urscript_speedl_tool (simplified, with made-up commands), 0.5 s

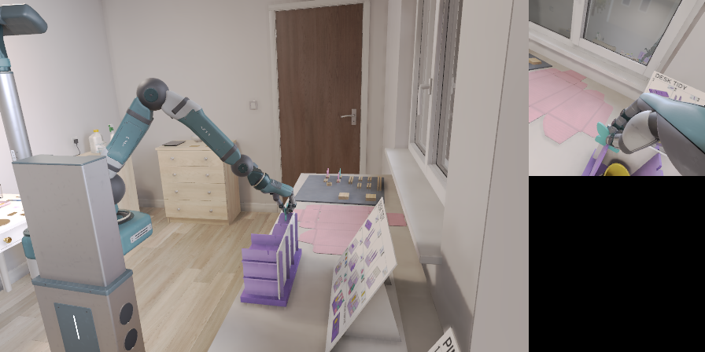R 54 480 1233, 16 93 32, 96 -7 -26, 0, tips 14 39 124, 20 52 125, 4 53 125. Base. Camera 669, -1 28 96, 100 5 0

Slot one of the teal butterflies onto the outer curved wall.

speedl(in_tool([0.000, 0.000, 0.000, 0.00, 0.00, 0.00]), a=5)
rq_move(227)
set_thumb([-0.001, -0.034, 0.007])
set_index([0.001, 0.029, 0.006])
set_middle([-0.001, 0.020, 0.003])
set_base([0.000, 0.000, 0.000])
